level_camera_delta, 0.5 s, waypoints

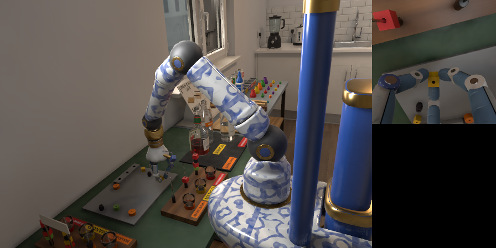R -164 627 944, 0 100 0, -95 0 -31, 18, tips 0 -18 147, 14 8 147, -15 8 146. Base. Camera 707, -4 39 92, 100 9 0

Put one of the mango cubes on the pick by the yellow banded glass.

R576419494500478500485t500504499i494497497m505497497 B500500500
